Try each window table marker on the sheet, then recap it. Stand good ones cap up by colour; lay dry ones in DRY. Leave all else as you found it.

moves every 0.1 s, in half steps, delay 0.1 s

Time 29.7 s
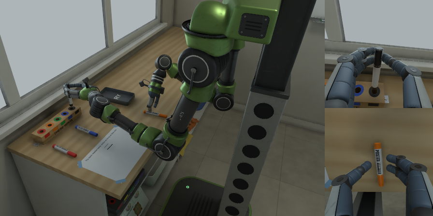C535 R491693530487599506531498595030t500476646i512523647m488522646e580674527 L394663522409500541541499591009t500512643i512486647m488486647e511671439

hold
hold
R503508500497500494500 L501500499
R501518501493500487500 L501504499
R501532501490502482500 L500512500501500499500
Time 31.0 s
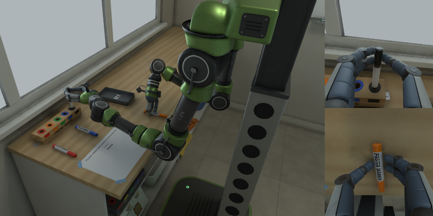C535 R491701530500600500531500595017t500483646i512517647m488518647e576674528 L394668522409500541541498591009t500512643i512486647m488486647e511671439

R501504499t500503500i500497500m500494500
Rt500509496i500492497m500493497
Rt500526485i500479490m500479490 L503500500
Rt500539471i500467481m500468481 L501508499
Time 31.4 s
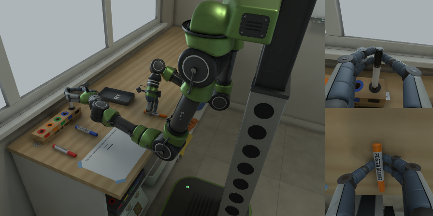C535 R491701530500600500531500595012t500486646i512514647m488515647e576674528 L394668522409501541541498591009t500512643i512486647m488486647e511671439

Rt500541467i500464478m500464478 L501518499
Rt500540469 L501530499
Rt500539471 L501536499t500469480i500529484m500529484
Rt500538471i500463478 L503532500t500488495i500511496m500511496
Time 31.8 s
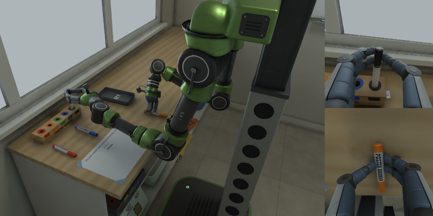C535 R491701530500600500532500595009t500488643i512514646m488514646e576674528 L394672522409500541541498591009t500512643i512486647m488486647e511672439

L501522499t500501500i500499500m500499500
Lt500502500i500498500m500498500
L501504499t500503500i500497500m500497500
L510500496t500503500i500497500m500497500
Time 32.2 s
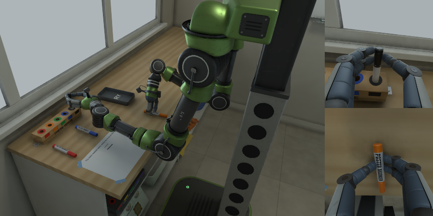C535 R491701530500600500532500595009t500488643i512514646m488514646e576674528 L394676522409500541541498591015t500515644i512483647m488483647e511672439

R501500499 L521498490t500507501i500495499m500495499
R499490496 L540498478496502504500
R493478487500498506500 L554498464490502510500
R475462469500494514500 L557498441477502528500t500502501
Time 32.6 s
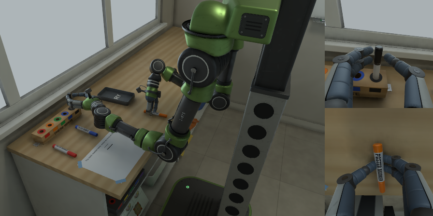C535 R491701530500600500532500595009t500488643i512514646m488514646e576674528 L398676520409500542542500591025t500521644i512479646m488479646e517673435

R456450447501490524500 L553496422463504548500
R434444422501488535500 L541496405447506566500t500501501
R420442405501484544500 L532494396437506579500
R411442393501482550500 L526496390430506586500
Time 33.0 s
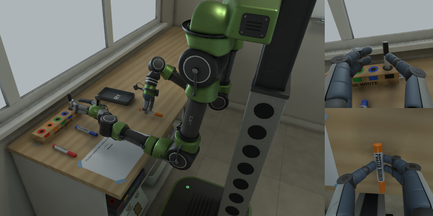C535 R482692520484599500526504597009t500488643i512514646m488514646e573674529 L407675506413484546539534586028t500523645i512478646m488478646e528674428

R409442391501482552500t500538472i500463477 L526496390429506587500
R409442391501482552500 L526494390427506589500
R409442391501482552500 L526492390427506589500
R407442392501482552500 L525490388427506589500
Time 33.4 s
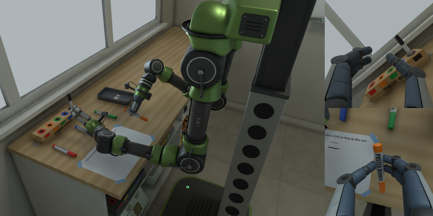C535 R465682501455590498513508599009t500488643i512514646m488514646e567674528 L411674486429464561510580559028t500523646i512478646m488478646e534674426

R407444392501482552500 L525492388429506587500
R407444392501482552500 L523490390429506587500
R406444391501480552500 L523488390430506589500
R406444391501480552500 L523486390429506590500
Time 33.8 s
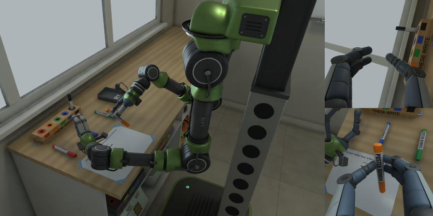C535 R448672481431572493499509600009t500488643i512514646m488514646e559673524 L416673467452464580464591520028t500523646i512478646m488478646e535674427

R406444393501482552500 L523486390429506590500
R406446393501482552500 L525486391427506589500
R406446396501482552500t500538473m500463477 L526486395432506585500
R417452408501484547500 L522486411440506573500
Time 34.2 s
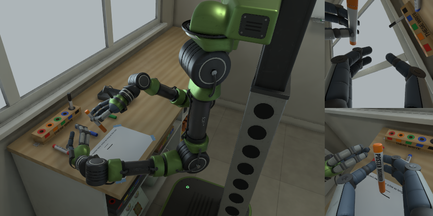C535 R431662462413548485486506599009t500488643i512514646m488514646e548670517 L421671448471483594422561487028t500523646i512478646m488478646e532674427

R431460425501486538500 L517490432453506558500
R455472449501490527500 L512492458472504537500
R475484474500494517500 L509494480486502520500
R492492491
